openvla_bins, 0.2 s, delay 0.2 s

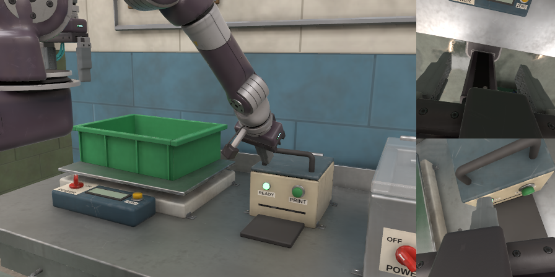R 138 41 925, 28 57 77, 80 30 -52, 0. L -318 -142 889, 0 98 22, 89 11 -45, 94. Camera 422, 0 -98 -22

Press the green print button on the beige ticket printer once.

144 154 122 124 123 113 0 128 128 128 128 128 128 255
